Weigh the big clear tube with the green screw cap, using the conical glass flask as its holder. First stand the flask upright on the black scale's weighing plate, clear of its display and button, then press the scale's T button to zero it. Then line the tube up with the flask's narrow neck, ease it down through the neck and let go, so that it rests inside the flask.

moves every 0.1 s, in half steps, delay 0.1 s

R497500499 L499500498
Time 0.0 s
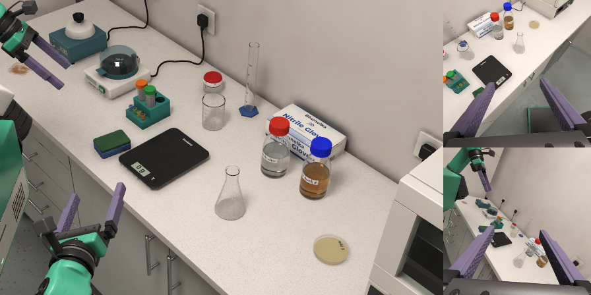C541 R452698445508507599592461496080e413756372 L417710547568573497504493400080e353733557

L508504498
R499498498 L526512496501498502500
L548526495502496503500
L572538492500494504496
L585546491500494504500
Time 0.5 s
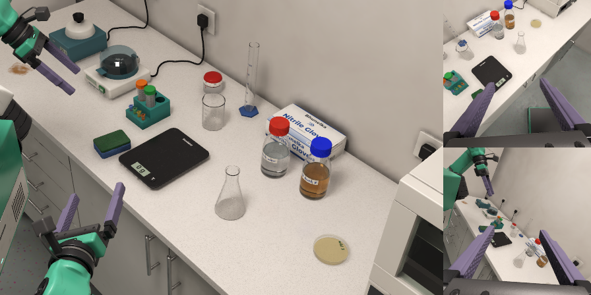C541 R452698444508507599592461496080e413756372 L425714546567575499506494400080e353733558

L592548490500494504494
L593548489500494504500e529468529
L592550487502492503500e544462534
L592550490502492503500
L592548490502494503496
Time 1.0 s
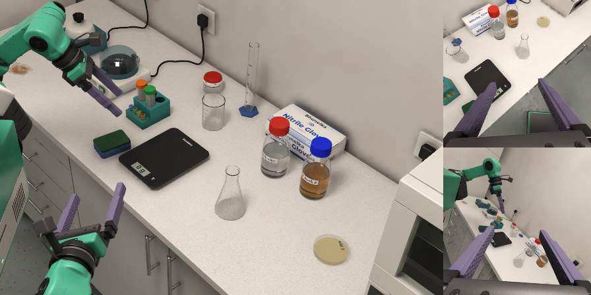C541 R452698444508507599592461496080e413756372 L450728544562578504512495401074e359725564

L593548489500494504500
L593550489500492504500
L593550489503492505500
L592548487502494503496
L591548488502494503500
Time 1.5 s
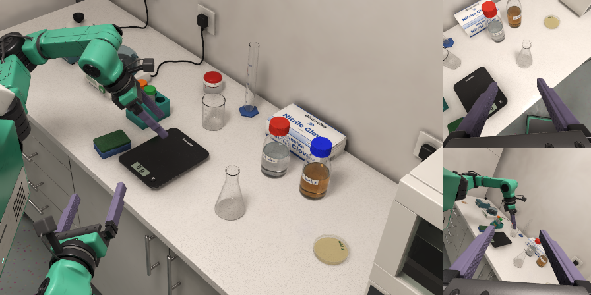C541 R453698444508507599592461496080e413756372 L476742542557582508519497402066e381714573

L592548490502492503500
L592548490502492503500
L593548489502494503497
L589546489502494503500
Re499500498 L583544490502494503500e583500467
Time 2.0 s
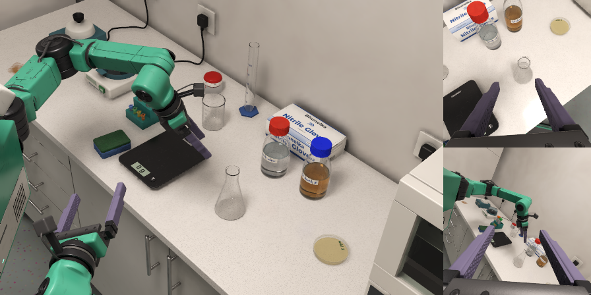C541 R453698444508507599592461496080e413756372 L501755539552585512525499403063e407713571

L565534492501494502500
L544520495500496500500
L521510497500498500500
L506500499
hold
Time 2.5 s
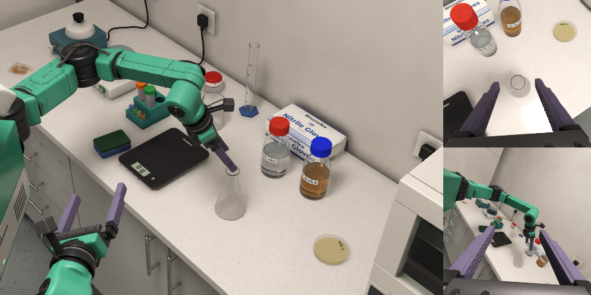C541 R453698444508507599592461496080e413755371 L514763538549586514528500404063e422713565

L498498501
L500498500500500500497
L500506500
L503520501
L505534501501500497496
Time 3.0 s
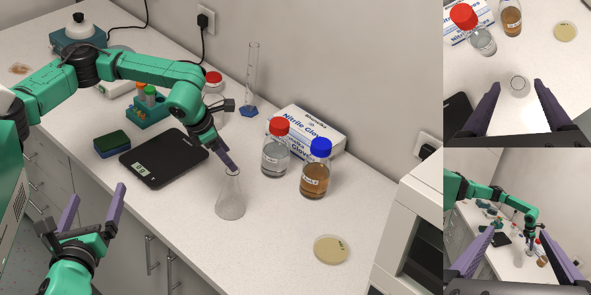C541 R453698444508507599592461496080e413755371 L515764538549586514528500404060e423714565

L505542501501500497493
L505548501500500500496
L508548502500500500497
L507542500
L505532501
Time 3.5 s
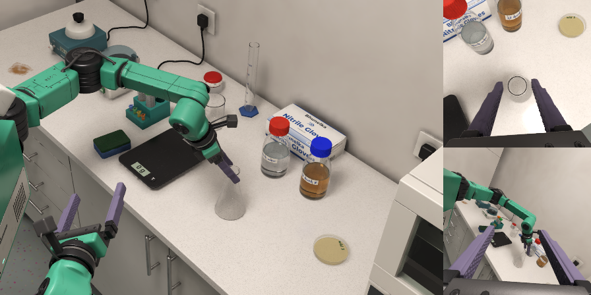C541 R453698444508507599592461496080e413755371 L517776539549586515528500404050e424717564

L500516500
L497506499
hold
L498498501500500500493
hold
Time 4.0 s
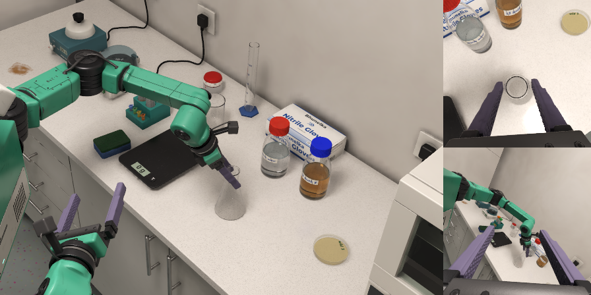C541 R452698444508507599592461496080e413755371 L518780539550586515528500404050e425718563

hold
L497498499500500500493
hold
L497496499499500498493
hold
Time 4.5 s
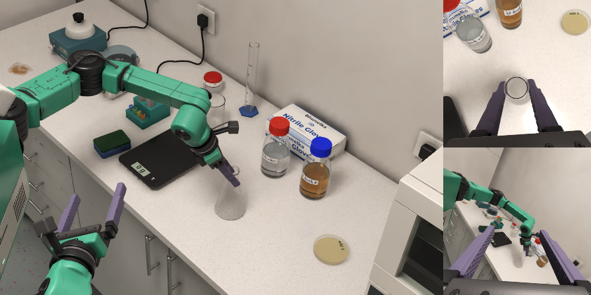C541 R453698444508507599592461496080e413755371 L518780539549586515528500404037e425718563

hold
hold
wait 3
L496496498
hold
hold
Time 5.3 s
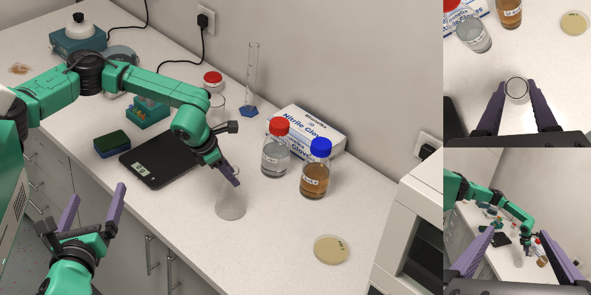C541 R453698444508507599592461496080e413755371 L518780539550586514528500404037e425718564

L497494499
L497480499501498502500
L496462500
L489446509502492499500
L477436523502486499500
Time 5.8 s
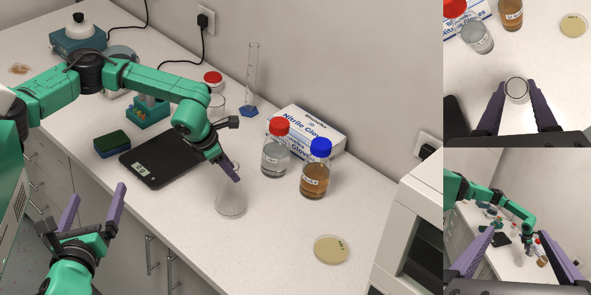C541 R453698444508507599592461496080e413755371 L518774539549586515530500404037e425717563

L458450546500484500500
L441470565500486500500
L434484577500486500500
L432490578500486500500
L434492577500486500500
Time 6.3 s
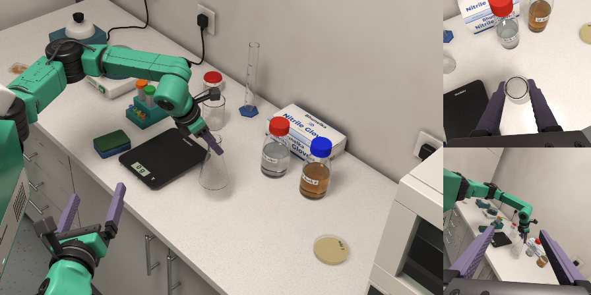C541 R452698444508507599592461496080e413756371 L504765554547585522542500409037e412714570

L434492577500484500500
L433492575498484501500
L433492575501486502500
L433490575501486502500
L435492574500484500500e437502500
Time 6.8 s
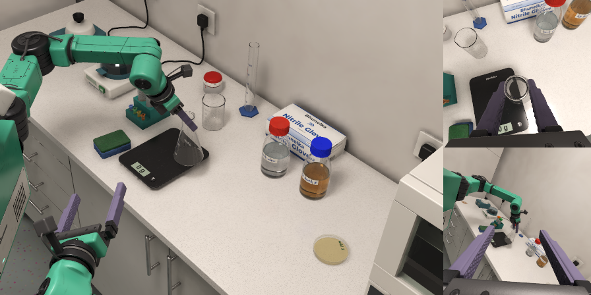C541 R453698445508507599592461496080e413755371 L486763575543586529554501416037e392713574

L441504568500484500500e445506498
L449516556500486500500
L468522533500490500500
L487524513501492502500
L497514502
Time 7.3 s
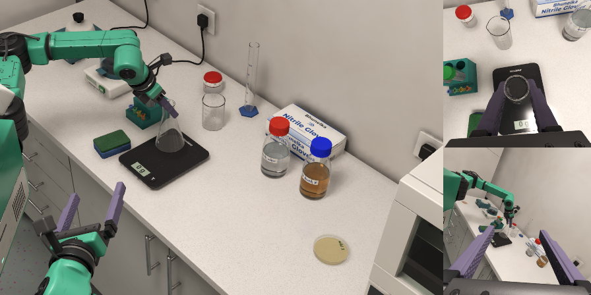C541 R452698445508507599592461496080e413755371 L474767589540586533564500423037e378714572

hold
hold
hold
hold
hold
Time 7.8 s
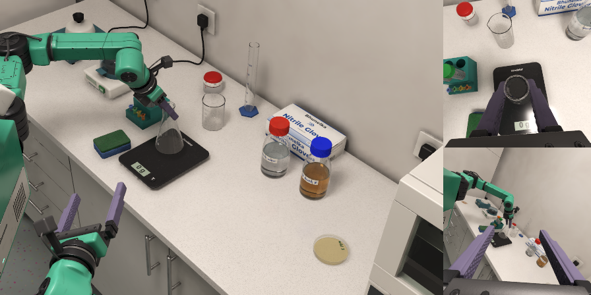C541 R452698445508507599592461496080e413755371 L474768590539586534565501424037e379714573

L498510497
L499522498499500498500
L499524498
L497518499
L496514498
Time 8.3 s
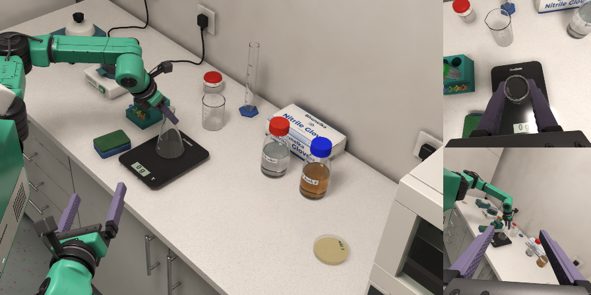C541 R453698445508507599592461496080e413755371 L474773590539586533565500424037e379713573

L498510497
hold
hold
hold
L497498499502500499526
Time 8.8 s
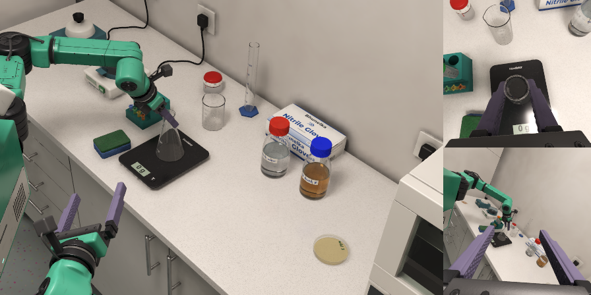C541 R453698445508507599592461496080e413755371 L474775589539586533565500424037e379713573

hold
hold
hold
hold
hold
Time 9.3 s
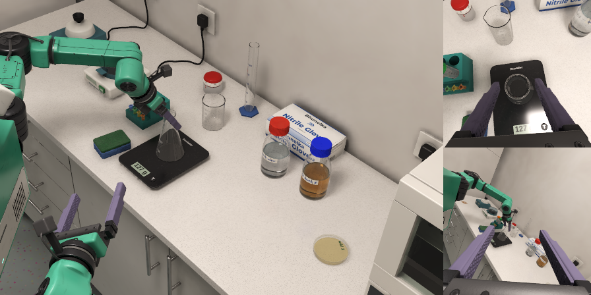C541 R452698445508507599592461496080e413755371 L474775590539585534565500424063e379713573

hold
hold
L487494489
L474490476
L459492462
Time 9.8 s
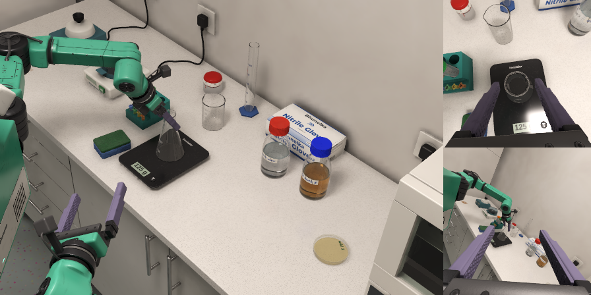C541 R453698445508507599592461496080e413755371 L472775588540585534565500424063e378713572

L453498449498500501478e463504492
L458514437
L464532428498496501460
L471544424498496504479
L476550426498496504486
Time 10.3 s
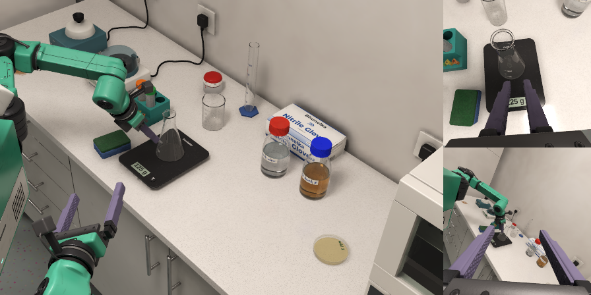C541 R452698444508507599592461496080e413755371 L462779572539586534566500425022e371713571

L481546432497496502500
L480540440497496502493
L484530454
L490518471
L494508485
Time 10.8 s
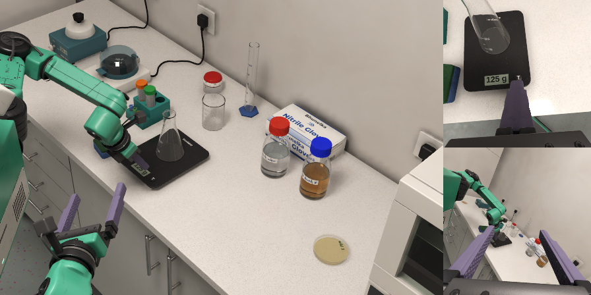C541 R452698444508507599592461496080e413755371 L459790557536587533568499427000e379713573

hold
hold
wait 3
L500500500
hold
hold
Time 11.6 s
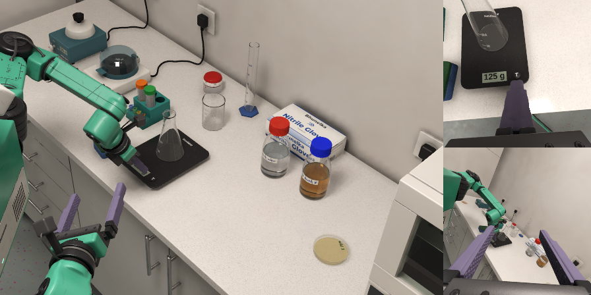C541 R452698444508507599592461496080e413755371 L458790556536587533568499427000e380713573

hold
L509510511
L521524523501498502500
L524534528
L524540525
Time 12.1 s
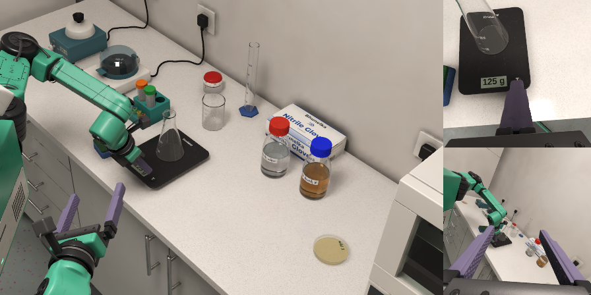C541 R452698444508507599592461496080e413755371 L461794559535587534569500427000e383714573

L514534515
L502526503
L496518498
L497512499
L497506499
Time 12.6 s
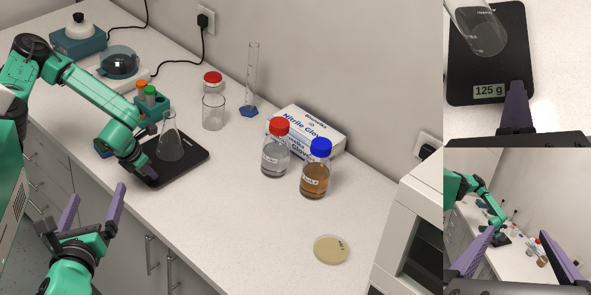C541 R452698444508507599592461496080e413755371 L464802562535587534569500427000e388715574

hold
hold
hold
L493484497
L490462494
L485442498500498500500e460496499
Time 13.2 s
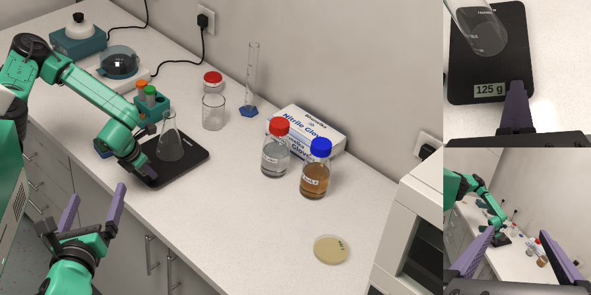C541 R453698444508507599592461496080e413755371 L464800561535587534569500427000e388715574

L478432506500494500510e453498495
L476434526500482500508e457498495
L476446545500470500512
L477454558502466499500
L475458564503466501511
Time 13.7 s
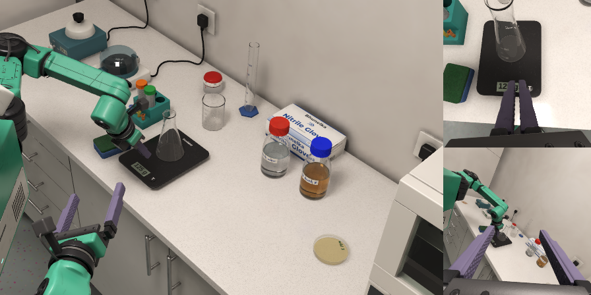C541 R452698444508507599592461496080e413755371 L458785568530587538579500439006e377714572

L474458566503464501500
L475460564502464499505
L479464562502464499500
L483468561501464502506
L489472563501466502500e515506505
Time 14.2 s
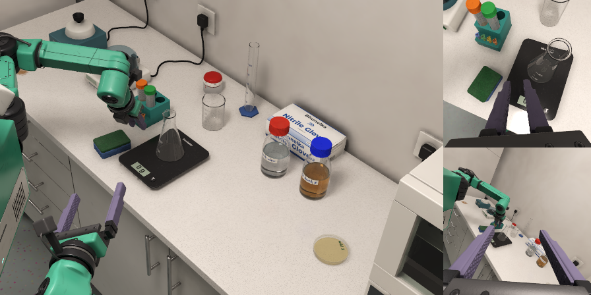C541 R452698444508507599592461496080e413755371 L452774585515587547595500468028e372713571

L492474565503466501505e519508505
L496476568504464500500
L500478570502464499506
L504482572502466499500
L506486573503466501505
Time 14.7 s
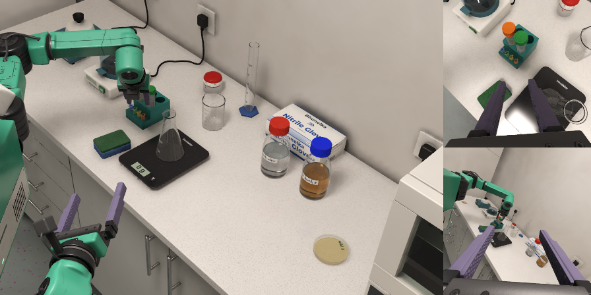C541 R453698445508507599592461496080e413755371 L451768604499587550600501501039e378714572

L510488575504466500500
L514490578504466500504
L516492574503468498500
L516494565503472498500
L512496547503480501500
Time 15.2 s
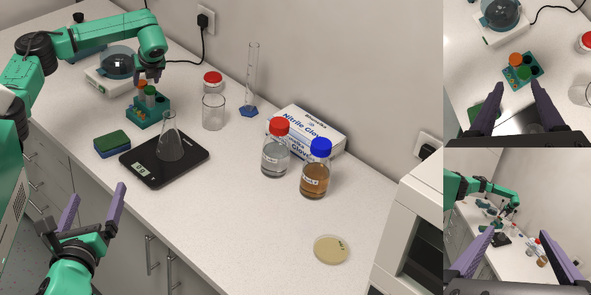C541 R453698445508507599592461496080e413755371 L455766626482586547594501535048e397714573

L506496526503488501500
L502496511
L498496501503500498503
L497498499502500499500
hold
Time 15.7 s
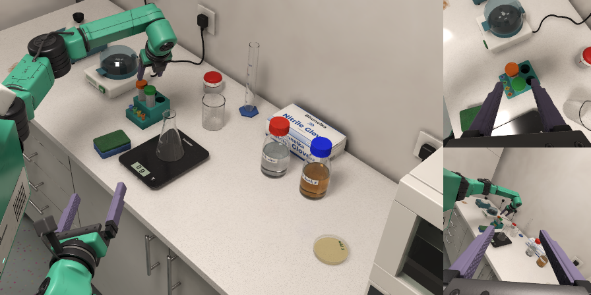C541 R452698445508507599592461496080e413755371 L456766630479586547592500540051e402714573

hold
hold
hold
hold
hold
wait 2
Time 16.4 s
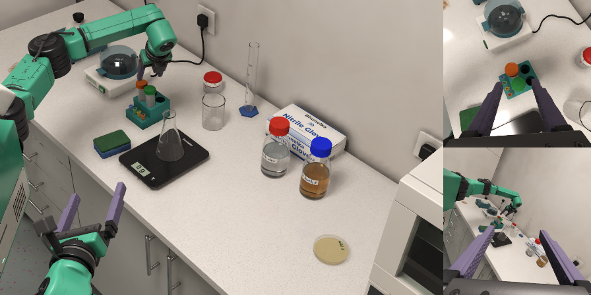C541 R452698445508507599592461496080e413755371 L456766630479586547592500540051e402714573

L496496498
L495496496
hold
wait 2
L498512504
L497526507
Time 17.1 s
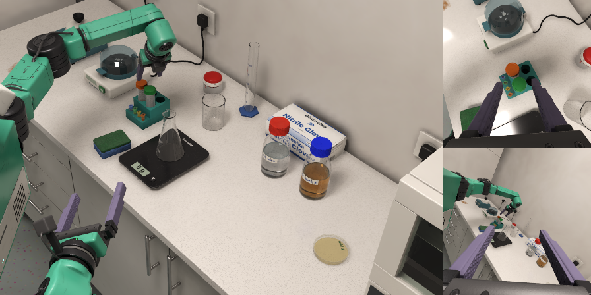C541 R452698445508507599592461496080e413755371 L455766630479586547592500540051e401714573

L496534509
L494538510502500499496
L495534508
L497528502499500498493
L497524499
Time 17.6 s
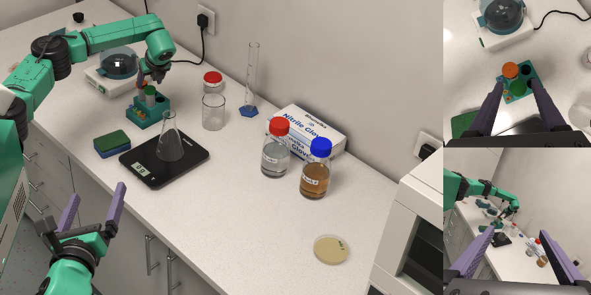C541 R453698445508507599592461496080e413755371 L455775632479585548592500540047e403715572

L499520498
L497510499
hold
hold
L498496497502500499493
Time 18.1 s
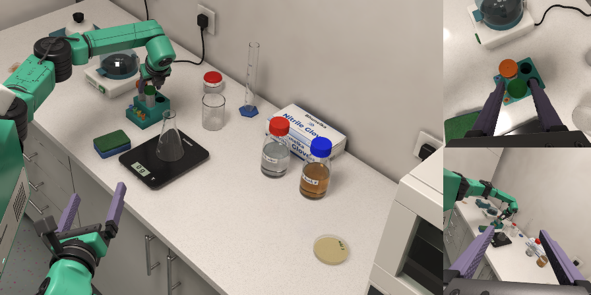C541 R453698445508507599592461496080e413755371 L455780633479586547592500540044e404716572

hold
L499498498500500500500
L499498498500500500493
hold
L497498499500500500500
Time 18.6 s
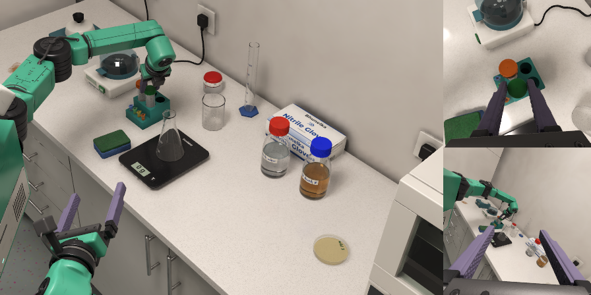C541 R452698445508507599592461496080e413755371 L455780633479586547592500540035e404716572

hold
L496498498500500500493
L496498498500500500504
hold
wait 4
L499478498
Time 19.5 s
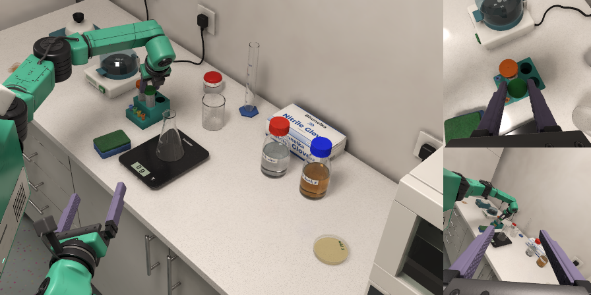C541 R452698445508507599592461496080e413755371 L455780633479586547592500540035e403716572

L499456498
L496438498
L498428497500502500500
L499420498500510500500
L501414497501520502500
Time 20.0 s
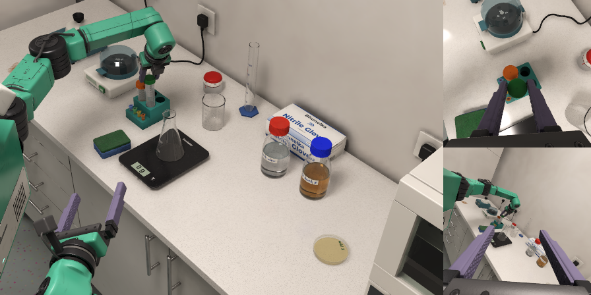C541 R452698445508507599592461496080e413755371 L455768633480586547592500539035e402714573

L503410489503530501500
L509410476503534501500
L520420451500536500500
L527434428500536500500
L533448415500536500500
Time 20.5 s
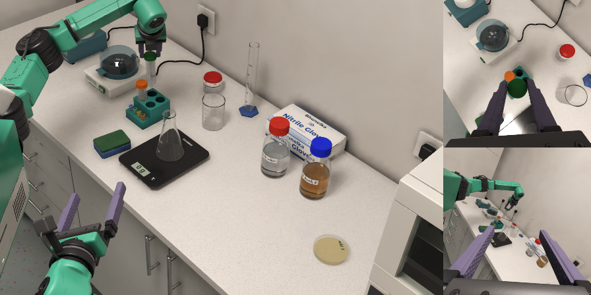C541 R452698445508507599592461496080e413755371 L458745627494586551599500513035e396712573

L536458408498536501500
L535472407498536501500
L533484408498534501500
L533496411498532501500
L530504417498528501500
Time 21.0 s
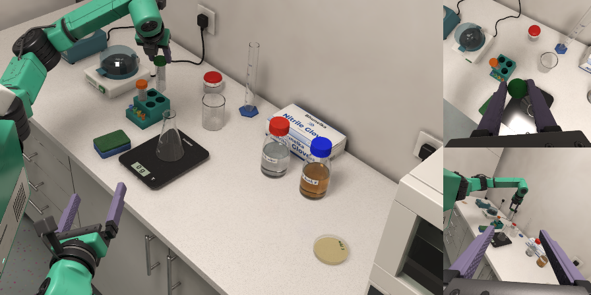C541 R453698445508507599592461496080e413755371 L468736604510585551598500480035e394711573

L522508436500522500500
L516506456499514498500
L506504478497508499500
hold
hold
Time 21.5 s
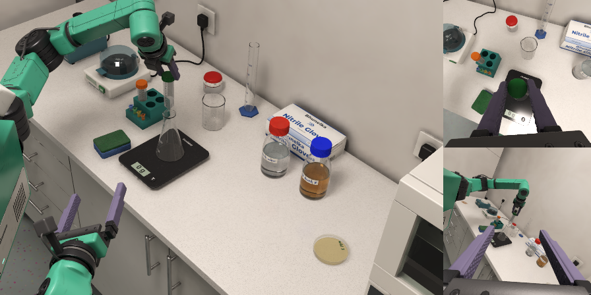C541 R453698444508507599592461496080e413755371 L474737590519586548593500463035e396711573

hold
L499498498
hold
L499504498
L499514498
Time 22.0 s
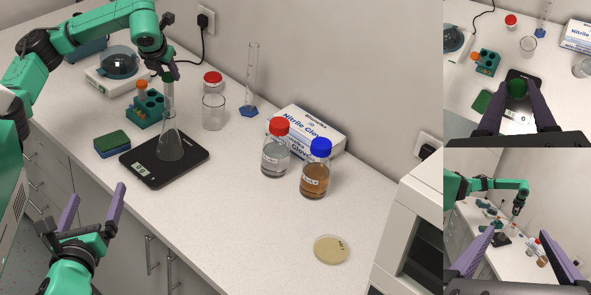C541 R453698445508507599592461496080e413755371 L474737590519586548593500463035e396711573

L497520499502498499500
L497520499
L497520499500500500500
L496520498
L498520497
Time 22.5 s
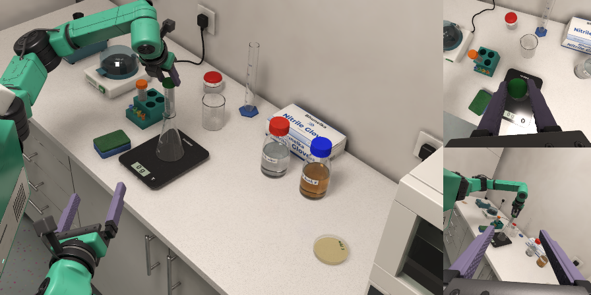C541 R452698445508507599592461496080e413755371 L474742590519585548593500464035e395712573

L499520498
L497522499
L497526499
L497530499
L497532499
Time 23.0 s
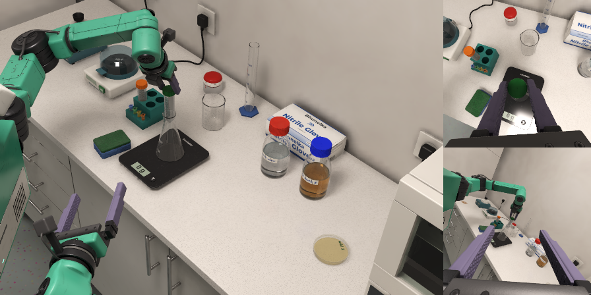C541 R453698445508507599592461496080e413755371 L474749590519586548593500463035e393712574

L498532497
L498528497
L497524499
L497520499
L497516499
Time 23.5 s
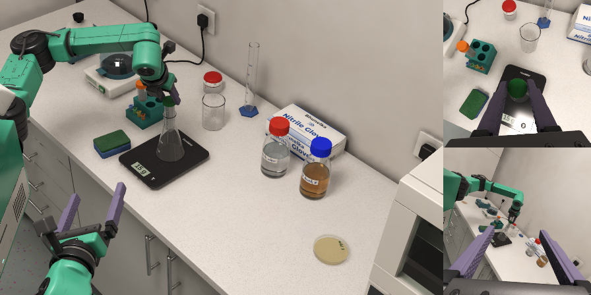C541 R453698445508507599592461496080e413755371 L474758590519586548593500463035e392712574

L497516499
L497512499
hold
hold
hold
